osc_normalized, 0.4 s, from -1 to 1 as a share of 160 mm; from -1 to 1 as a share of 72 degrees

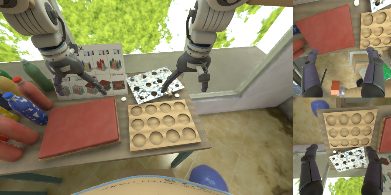R 384 -143 1077, 0 0 -100, 0 100 0, 126, tips 0 -74 146, 0 74 147. L 380 217 1078, 0 0 -100, 0 -100 0, 126, tips 0 75 146, 0 -74 147. Base. Head -2 52. Camera 96 -1 1405, 61 -2 -79, -3 -100 0

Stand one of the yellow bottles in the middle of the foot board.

[-0.008, 0.005, -0.045, 0.000, 0.000, 0.000, -1.00, 0.000, 0.000, 0.000, 0.000, 0.000, 0.000, -0.008, -0.003, -0.043, 0.000, 0.000, 0.000, -1.00, 0.000, 0.000, 0.000, 0.000, 0.000, 0.000, 0.000, 0.000, 0.000, 0.000, 0.000]
